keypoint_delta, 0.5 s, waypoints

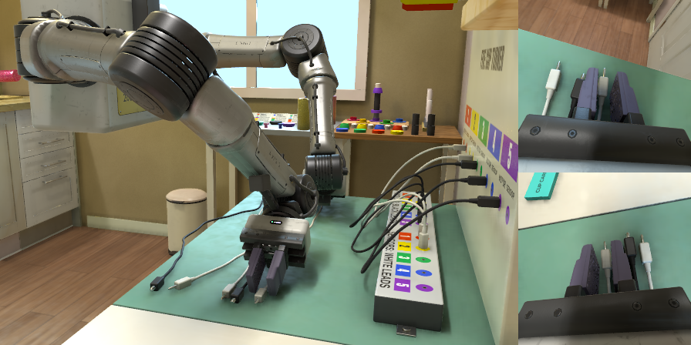R 7 297 635, -27 45 -85, -95 0 30, 18. L 157 297 1125, 14 45 88, 99 0 -16, 18. Base. Camera 323, 0 22 98, 100 -1 0

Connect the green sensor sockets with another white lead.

R500504500483500505517500495 L500504500483500503518500497 B500500500
